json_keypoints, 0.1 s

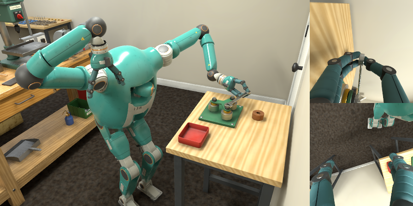R 281 -300 1161, 0 0 -100, 0 100 0, 126, tips 0 -75 146, 12 74 147, -12 74 147. L 533 411 938, 99 -8 -12, 12 1 99, 0, tips 0 7 143, 12 -9 146, -12 -10 147. Base. Camera 1056 -771 1591, -63 59 -50, 71 71 -5
{"right": {"points": [280.3, -299.8, 1281.0, 280.5, -372.6, 1160.8, 280.5, -226.5, 1161.1], "thumb": [0.0, -74.9, 145.6], "index": [11.5, 73.6, 146.7], "middle": [-11.5, 73.6, 146.7]}, "left": {"points": [414.6, 420.7, 952.3, 534.5, 410.6, 947.7, 532.1, 410.4, 927.8], "thumb": [0.0, 6.9, 142.9], "index": [11.5, -9.2, 146.3], "middle": [-11.5, -9.7, 147.0]}, "base": [0.0, 0.0, 0.000]}

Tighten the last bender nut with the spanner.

{"right": {"points": [280.2, -299.8, 1281.0, 280.4, -372.6, 1160.8, 280.5, -226.5, 1161.2]}, "left": {"points": [415.1, 415.5, 952.8, 535.0, 405.5, 948.4, 532.5, 405.1, 928.5], "thumb": [0.0, -20.0, 124.0], "index": [11.5, 11.0, 137.0], "middle": [-11.5, 15.4, 134.5]}, "base": [0.1, 0.2, 0.000]}
